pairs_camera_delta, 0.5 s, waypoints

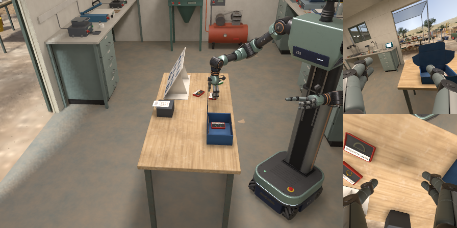R 290 -147 2047, -5 83 55, 27 54 -80, 95, tips 0 -57 145, 12 55 147, -12 55 147. L 639 -60 1491, -99 10 -8, -11 -30 95, 115, tips 0 67 145, 12 -66 146, -12 -66 146. Base. Camera 1955, -4 -83 -56

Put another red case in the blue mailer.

R: position x=-44 y=-65 z=+106 rotation rx=+0.2 ry=+27.9 rz=+20.9 grip=+1 thumb thumb_x=+0 thumb_y=-1 thumb_z=+0 index index_x=+0 index_y=+0 index_z=+0 middle middle_x=+0 middle_y=+0 middle_z=+0 | L: position x=+0 y=+0 z=+0 rotation rx=+0.1 ry=-0.1 rz=+0.0 grip=+1 thumb thumb_x=+0 thumb_y=+0 thumb_z=+0 index index_x=+0 index_y=+1 index_z=+0 middle middle_x=+0 middle_y=+0 middle_z=+0 | base forward=+0 left=+0 turn_left=+0.0
